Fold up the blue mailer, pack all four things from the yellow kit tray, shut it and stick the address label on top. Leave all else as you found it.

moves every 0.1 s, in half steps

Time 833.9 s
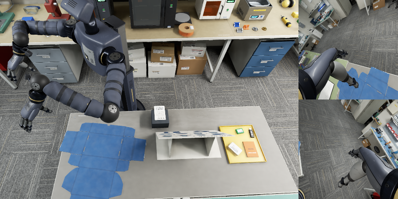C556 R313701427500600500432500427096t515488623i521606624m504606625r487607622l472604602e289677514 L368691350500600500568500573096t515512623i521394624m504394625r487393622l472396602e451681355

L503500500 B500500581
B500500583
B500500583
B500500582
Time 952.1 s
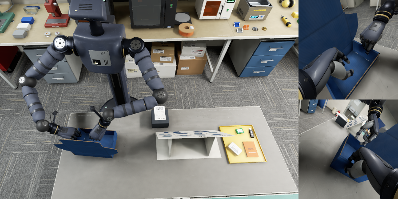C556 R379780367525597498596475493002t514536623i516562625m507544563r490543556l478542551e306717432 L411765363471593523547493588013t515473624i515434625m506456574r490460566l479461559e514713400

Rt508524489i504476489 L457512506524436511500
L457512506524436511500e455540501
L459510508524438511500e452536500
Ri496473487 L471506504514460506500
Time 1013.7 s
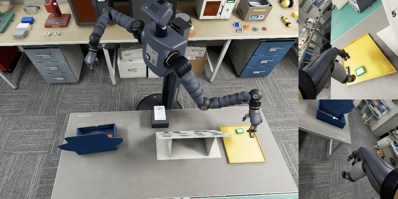C556 R395749489500600500459500409025t515519624i515575626m506544574r490540566l479539560e420698590 L658768379499600499483500599061t515491624i524415625m506415625r490460566l478461560e591758415

L504550502e475510482
L500516500
hold
hold
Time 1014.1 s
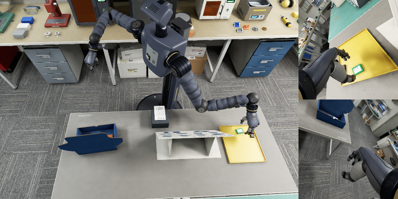C556 R395749489500600500459500409025t515519624i515575626m506544574r490540566l479539560e420698590 L658775379500600500483500599061t515491624i524415625m506415625r490460566l478461560e588760413

hold
hold
L503520503498500513500t500495500i500506500m500505500
L504540504496498525500
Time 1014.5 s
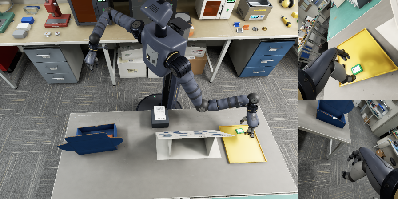C556 R394749489500600500459500409025t515519624i515575626m506544574r490540566l479539560e420698590 L658778380494600499483500598056t515489624i524418625m506418625r490460566l478461560e588759413

L503552503494498529500t500495500m500505500
L503554500495500524500t500496500i500505500m500505500
L500546500498500513500t500496500i500505500m500505500
L500534500t500496500i500505500m500505500
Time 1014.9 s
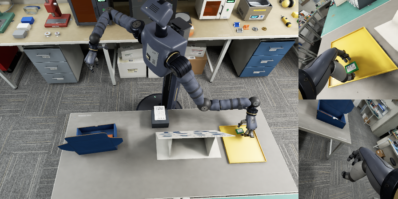C556 R395749489500600500459500409025t515519624i515575626m506544574r490540566l479539560e420698590 L658788380479598496482500598045t515484624i524424625m506424625r490460566l478461560e591758414

L500520500t500496500i500505500m500505500
L500508500t500496500i500505500m500505500
Lt500496500i500505500m500505500
Lt500496500i500505500m500505500
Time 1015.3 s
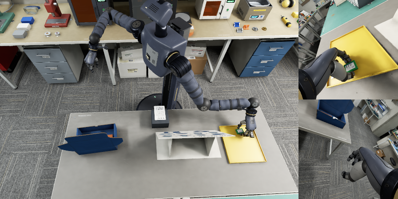C556 R395749489500600500459500409025t515519624i515575626m506544574r490540566l479539560e420698590 L658789379480598496482500598035t515480625i524430625m506429625r490460566l478461560e591758415

Lt500495500i500505500m500505500
Lt499500500i500499500m500504500
Lt500494499i499503500m500502500
Lt501482496i499508498m500506498r500500498l501500498
L500490503t503470491i498514496m499512495r500500497
L499476501t503468489i498516495m499514494l501499497
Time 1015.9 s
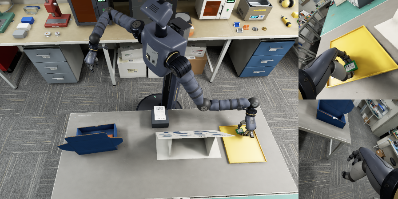C556 R395749489500600500459500409025t515519624i515575626m506544574r490540566l479539560e420698590 L658789380480598496482500598031t515477624i524432626m507431625r490460565l479461558e591758415

L501456499t503468489i498517495m499516494r500500497
L500442500r500500497l501500497
L500430500t502476493i499513496m500512496r500500497l500500498
L500432500t502478494i499512497m500511497r500500497l500500498
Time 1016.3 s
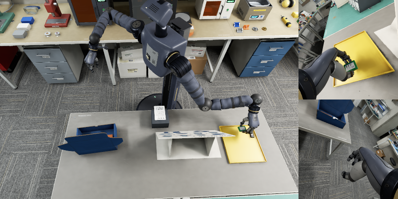C556 R395749489500600500459500409025t515519624i515575626m506544574r490540566l479539560e420698590 L658777380480598497482500598030t515477624i524432625m506432625r490460561l479460555e593756413

L500456500r500500497l500500498
Li498512497m499511496l500499498
Lt503478494r500499497l500499498
hold
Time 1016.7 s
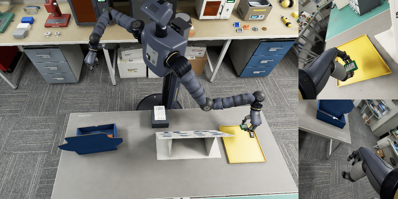C556 R395749489500600500459500409025t515519624i515575626m506544574r490540566l479539560e420698590 L658772380480598497482500598030t515477624i524432626m507431625r490460558l478460553e595754412

L499492496
L487450480r500499499l500499499
L475402463500502500500e521482502
L470380455500504500500t502476493i499513496m499512496r499498499e542480540
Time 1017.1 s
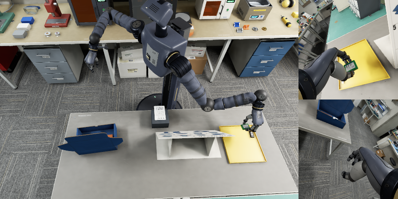C556 R395749489500600500459500409025t515519624i515575626m506544574r490540566l479539560e420698590 L655761375480598496482500598030t516477624i524432626m506432625r490459557l478458551e596752411

L465380456t502473492i498515496m499513495e555470552
L467380457499504501500t502470490i498516495m499514494e557456540
L467380454t503468489i498517495m500515494e556442523
L459382451499504501500e552434510
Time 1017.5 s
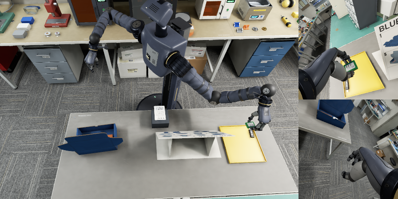C556 R395749489500600500459500409025t515519624i515575626m506544574r490540566l479539560e420698590 L648736366480598497485500599030t515477624i524432625m506432625r490457556l478458551e608743419

L446388452500504503500e545434502
L419406458500506503500e530452500
L393430465499508501500e516472499
L373460472499508501500e510488518
